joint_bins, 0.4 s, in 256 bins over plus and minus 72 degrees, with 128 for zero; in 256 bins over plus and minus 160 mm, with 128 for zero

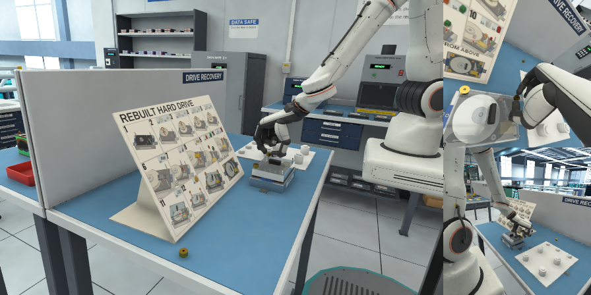R joints -36 10 137 -85 38 114, 487 176 54, 3 -1 -100, 93 -37 3, 8, tips 24 45 154, 25 88 157, 9 62 105, -14 57 94, -30 56 84. Torso joints 590. Base. Camera 218 1053 369, 45 -84 -31, -88 -48 4

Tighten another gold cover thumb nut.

128 128 128 128 128 128 3 129 131 128 129 124 128 128 128 128 128 128 128 128 128 128 128 128 128 128
